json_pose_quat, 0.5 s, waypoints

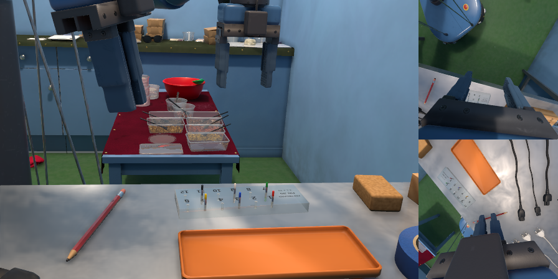R 537 -204 177, 15 14 -98, 25 -96 -10, 13. L 502 117 146, 0 0 -100, 68 73 0, 70. Camera 835 -508 276, -51 80 -32, 83 55 4
{"right": {"position": [0.537, -0.204, 0.177], "rotation": [0.062, -0.987, -0.120, -0.083], "gripper": 0.013}, "left": {"position": [0.502, 0.117, 0.146], "rotation": [0.003, -0.368, -0.930, -0.001], "gripper": 0.070}}

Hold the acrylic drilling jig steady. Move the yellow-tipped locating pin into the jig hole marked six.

{"right": {"position": [0.554, -0.145, 0.177], "rotation": [0.106, -0.944, -0.245, -0.194]}, "left": {"position": [0.583, 0.066, 0.157], "rotation": [0.000, -0.718, -0.696, 0.002]}}
